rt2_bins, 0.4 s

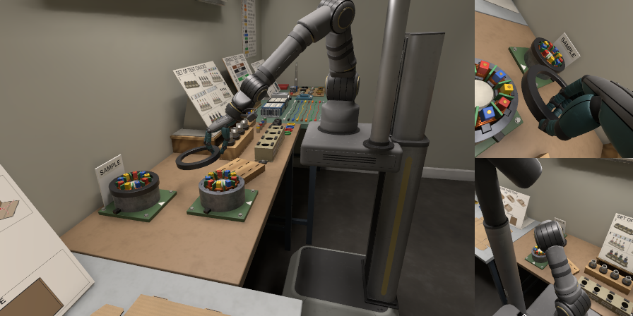R 409 336 953, 6 2 -100, 93 36 7, 12, tips 13 28 104, 18 53 105, 3 52 106. Base. Camera 76 1114 1274, 30 -87 -38, -95 -31 -5

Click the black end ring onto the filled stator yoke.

0 73 162 129 129 127 128 255 128 128 128 128 128 128 128 128 128 128 128 128
